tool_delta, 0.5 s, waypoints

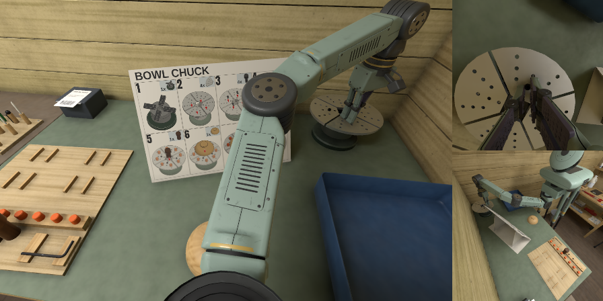R 373 357 509, 0 100 0, -95 0 -32, 8. Base. Head -2 45. Camera 1331, 0 71 71, 100 0 0

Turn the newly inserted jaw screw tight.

R499500497500500500515 B500500500 E499500
